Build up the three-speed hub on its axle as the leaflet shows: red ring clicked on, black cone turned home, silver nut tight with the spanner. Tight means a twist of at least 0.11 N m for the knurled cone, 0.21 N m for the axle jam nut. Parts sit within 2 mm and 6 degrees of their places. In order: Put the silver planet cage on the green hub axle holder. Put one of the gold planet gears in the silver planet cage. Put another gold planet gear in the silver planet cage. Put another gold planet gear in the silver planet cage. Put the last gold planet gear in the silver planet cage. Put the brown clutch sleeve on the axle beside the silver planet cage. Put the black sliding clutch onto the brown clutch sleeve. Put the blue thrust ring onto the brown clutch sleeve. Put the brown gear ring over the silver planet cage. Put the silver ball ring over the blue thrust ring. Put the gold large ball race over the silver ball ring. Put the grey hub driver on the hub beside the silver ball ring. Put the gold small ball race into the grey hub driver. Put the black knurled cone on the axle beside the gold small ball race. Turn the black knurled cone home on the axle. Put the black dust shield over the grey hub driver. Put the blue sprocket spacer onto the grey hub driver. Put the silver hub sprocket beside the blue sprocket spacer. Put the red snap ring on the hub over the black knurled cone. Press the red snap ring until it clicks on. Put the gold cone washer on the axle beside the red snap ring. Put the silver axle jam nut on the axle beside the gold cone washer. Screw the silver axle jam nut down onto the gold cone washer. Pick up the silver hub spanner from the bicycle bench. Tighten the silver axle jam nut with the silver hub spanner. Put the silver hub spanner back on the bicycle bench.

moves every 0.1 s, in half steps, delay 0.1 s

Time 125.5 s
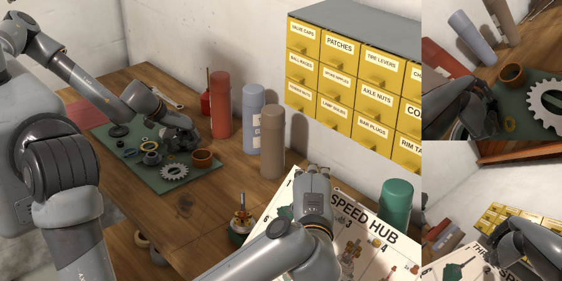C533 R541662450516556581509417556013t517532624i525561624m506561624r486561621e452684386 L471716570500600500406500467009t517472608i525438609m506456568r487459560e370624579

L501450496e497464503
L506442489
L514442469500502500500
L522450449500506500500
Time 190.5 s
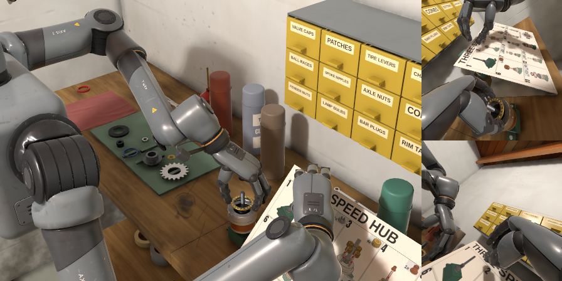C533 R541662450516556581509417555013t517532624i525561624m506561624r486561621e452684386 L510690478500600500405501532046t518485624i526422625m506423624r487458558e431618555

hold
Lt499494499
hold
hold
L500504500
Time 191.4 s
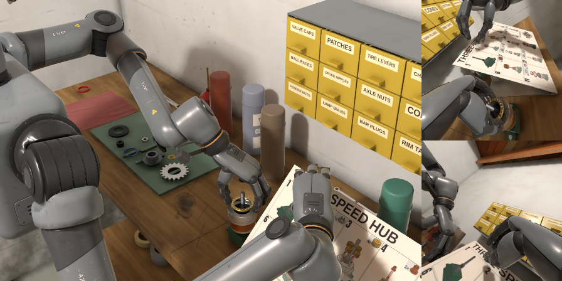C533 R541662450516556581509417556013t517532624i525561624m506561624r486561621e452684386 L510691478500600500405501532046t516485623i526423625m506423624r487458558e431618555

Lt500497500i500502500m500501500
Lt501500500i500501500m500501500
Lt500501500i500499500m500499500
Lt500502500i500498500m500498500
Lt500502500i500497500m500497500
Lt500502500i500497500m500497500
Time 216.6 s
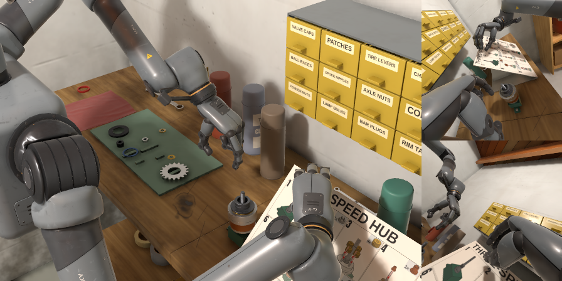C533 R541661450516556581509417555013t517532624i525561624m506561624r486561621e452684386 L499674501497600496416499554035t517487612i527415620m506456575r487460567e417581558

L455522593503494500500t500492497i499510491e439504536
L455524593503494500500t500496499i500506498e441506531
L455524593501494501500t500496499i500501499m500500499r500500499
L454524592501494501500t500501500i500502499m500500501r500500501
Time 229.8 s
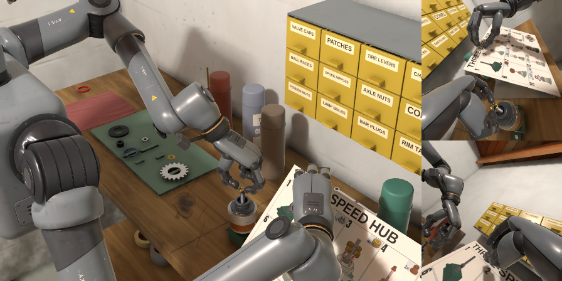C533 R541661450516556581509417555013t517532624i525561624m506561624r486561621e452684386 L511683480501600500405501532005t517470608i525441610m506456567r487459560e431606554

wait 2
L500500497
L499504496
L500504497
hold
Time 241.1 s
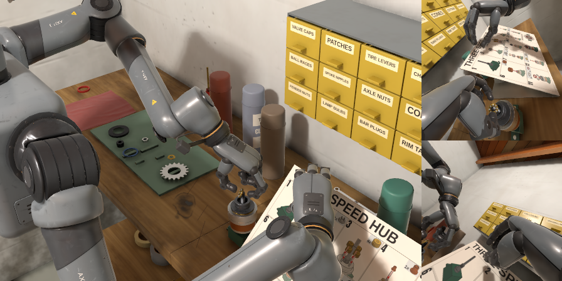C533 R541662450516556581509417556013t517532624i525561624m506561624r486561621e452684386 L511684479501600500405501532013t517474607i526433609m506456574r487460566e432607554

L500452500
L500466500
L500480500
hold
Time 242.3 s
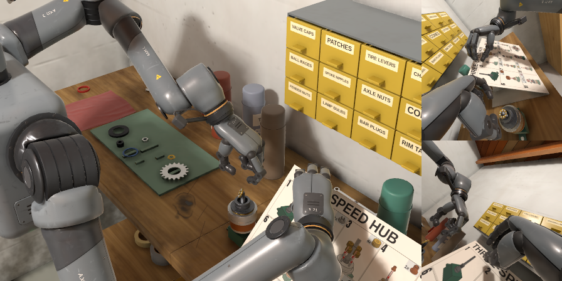C533 R541662450516556581509417556013t517532624i525561624m506561624r486561621e452684386 L511675479500600500416500555019t517478607i526429609m506456575r487460567e430597554

L499504499500536500500
L501504499500536500500
L501504499500536500500e507524499
L500504500501536499500
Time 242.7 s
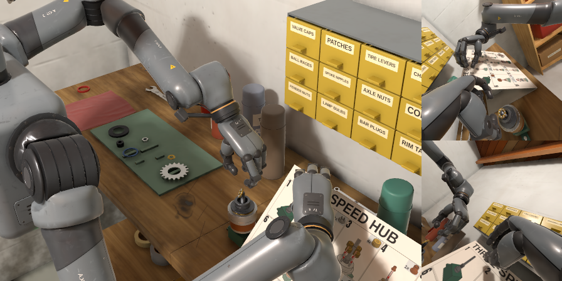C533 R541661450516556581509417555013t517532624i525561624m506561624r486561621e452684386 L511676479500600500434501575019t517478607i526429609m506456575r487460567e431599553

L499504499501536499500
L499506499501536501500
L500504500501536501500
L500504500500536500500
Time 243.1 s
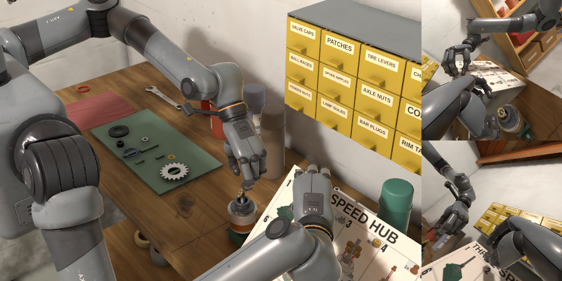C533 R541661450516556581509417556013t517532624i525561624m506561624r486561621e452684386 L511677479500600500457500590019t517478607i526429609m506456575r487460567e433607553

L500506500500534500500
L499508499500530500500
L499514499500518500500
L500520500e506506494
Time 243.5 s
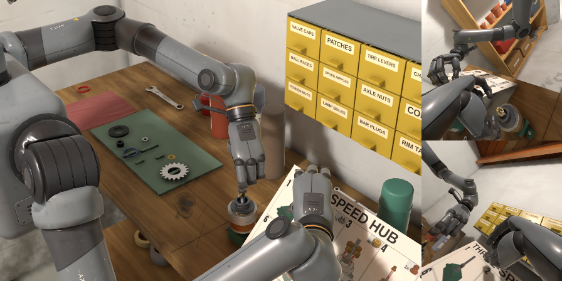C533 R541661450516556581509417556013t517532624i525561624m506561624r486561621e452684386 L510678478501600499482501598019t517478607i526429609m506456575r487460567e435614550

L500514500
hold
hold
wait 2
L500508503
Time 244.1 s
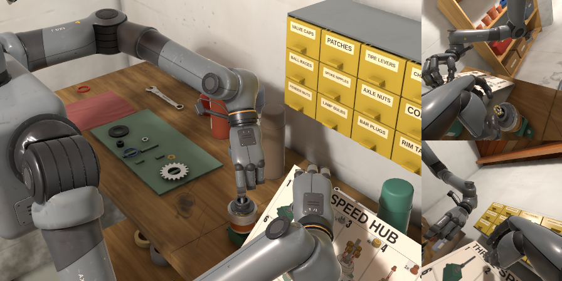C533 R541661450516556581509417556013t517532624i525561624m506561624r486561621e452685386 L510681478500600499484501599019t517478607i526429609m506456575r487460567e436615549

L500516503
L500520500
L500518500
L500518500
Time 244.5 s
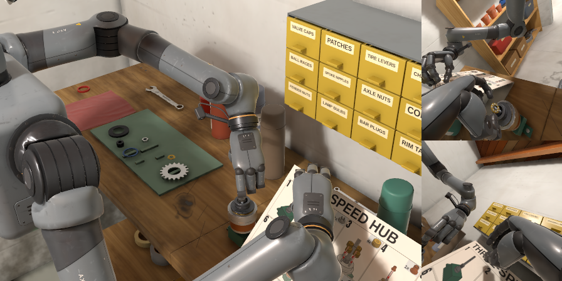C533 R541661450516556581509417556013t517532624i525561624m506561624r486561621e452685386 L511684478500600499484501599019t517478607i526429609m506456575r487460567e436617549

L500516500
L499510501
hold
hold
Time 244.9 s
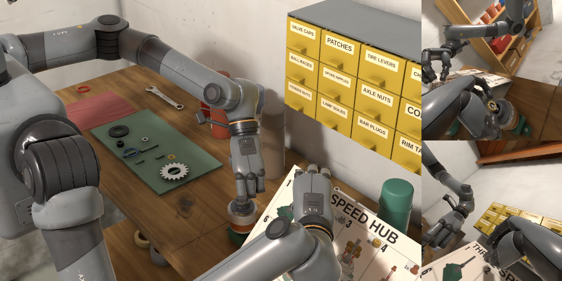C533 R541662450516556581509417556013t517532624i525561624m506561624r486561621e452685386 L511687479500600499484501599019t517478607i526429609m506456575r487460567e436619549

Lt500498500i500502500
Lt500495500i499505500
hold
Li499505500
Li499505500
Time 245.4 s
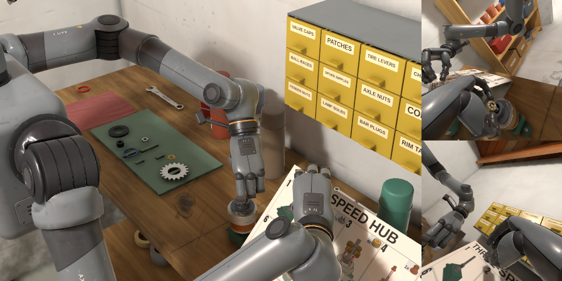C533 R541662450516556581509417556013t517532624i525561624m506561624r486561621e452685386 L511687479500600499484501599012t517474607i526434609m506456575r487460567e436619549

Lt500499500i499505500
Lt500498500i500500501
Lt500497500i500498500
L500500500t500496500
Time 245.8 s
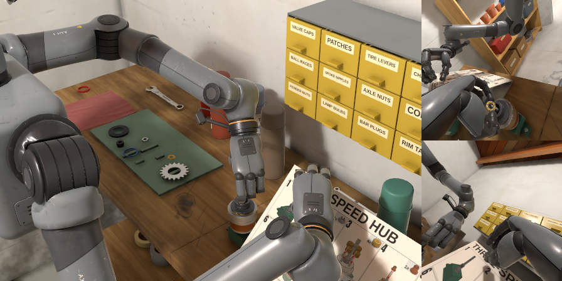C533 R541661450516556581509417555013t517532624i525561624m506561624r486561621e452685386 L511687479500600499484501599009t517472607i525437609m506456575r487460567e436619549

hold
Lt500499500
Li500503499m500500499r500500499
Lm500500497r500500497
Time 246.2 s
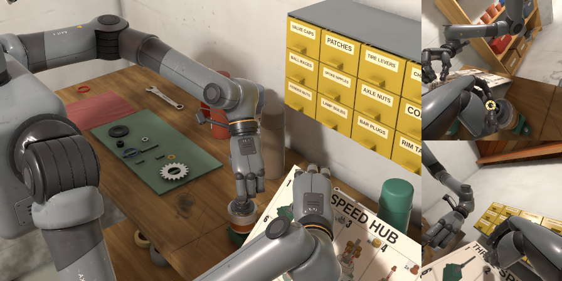C533 R541661450516556581509417556013t517532624i525561624m506561624r486561621e452685386 L511687479500600499484501599008t517470608i526435609m506456575r487460567e436619549

hold
Lt501499499m500500497r500500497
Lm500500497r500499498
Lr500499498
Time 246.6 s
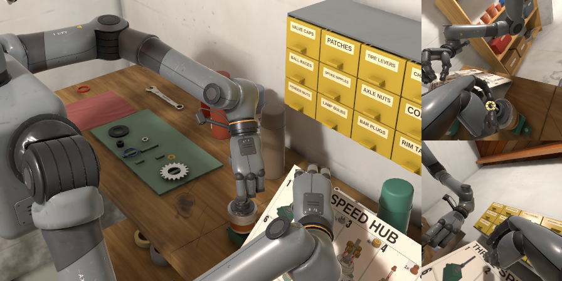C533 R541662450516556581509417555013t517532624i525561624m506561624r486561621e452685386 L511687479500600499484501599007t517470607i525437609m506456571r487460563e436619549

hold
L499494499m500500499r500500499
L497488500t500498500
L499484501
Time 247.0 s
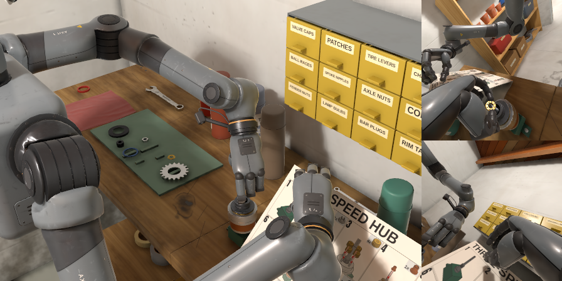C533 R541662450516556581509417556013t517532624i525561624m506561624r486561621e452685386 L510686478500600499484501599007t518470607i525437609m506456569r487459562e436618549

L500482503500496500500
L500488503500484500500
L500496500500470500500e493470513
L500498500500464500500
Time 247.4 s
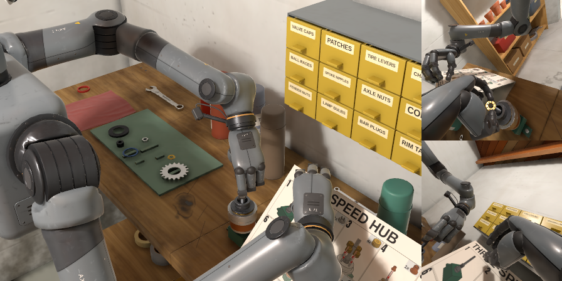C533 R541662450516556581509417555013t517532624i525561624m506561624r486561621e452685386 L510683479500600500476501597007t517470607i525437609m506456569r487459562e435616550

L499498501500464500500
L497500500500464500500t500498499i500502499
L500498500500464500500m500500499r500500499
L500498500499464499500i500503499e494444494
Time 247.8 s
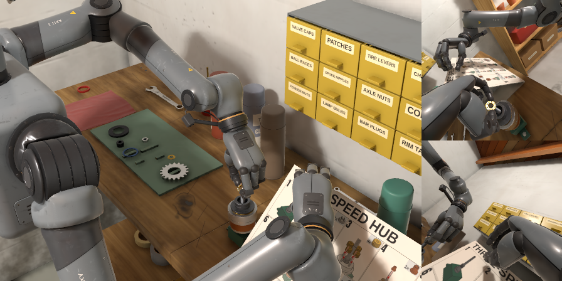C533 R541662450516556581509417555013t517532624i525561624m506561624r486561621e452684386 L510683479500600500450500587007t517470607i525437608m506456569r487459562e433608553

L500498500499464499500
L500498500500464500500m500500499r500499499
L499498501500462500500
L497500500500462500500
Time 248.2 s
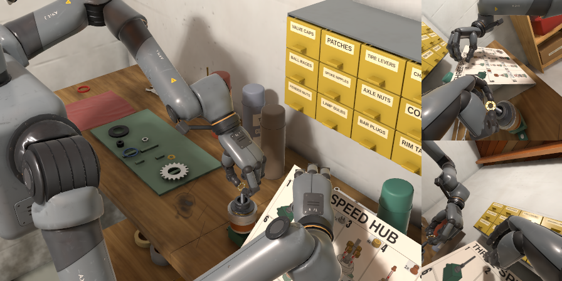C533 R541661450516556581509417555013t517532624i525561624m506561624r486561621e452685386 L511683479500600500428500570007t517470607i525438608m506456568r487458560e432597550

L499500501497464500500
L499500501497464500500
L501498501500462500500
L500498500500462500500
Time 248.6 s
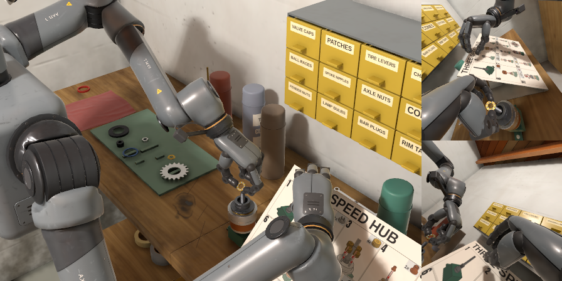C533 R541661450516556581509417556013t517532624i525561624m506561624r486561621e452685386 L510683479500600500412500547007t517470607i525438608m506456567r487458560e431599552

L500498497500464500500
L500500500501464499500
L500500500500466497500e508506491
L500500500499480499500
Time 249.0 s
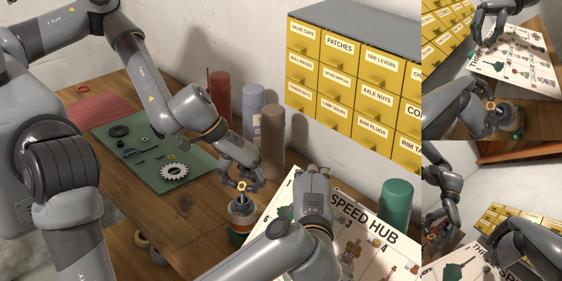C533 R541661450516556581509417555013t517532624i525561624m506561624r486561621e452685386 L510682479501600500402501521007t517470607i525438608m506456567r487458560e432604553

L500500500500494500500
hold
hold
hold
L499500501490500507500
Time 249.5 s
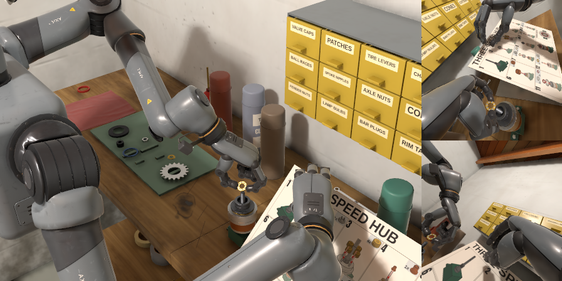C533 R541662450516556581509417556013t517532624i525561624m506561624r486561621e452685386 L510682479501600500401501515007t517470607i525438608m506456567r487458560e433604552

L499500501480500511500
L500502503473500516500
L500504503469500517500
L501502501469500517500
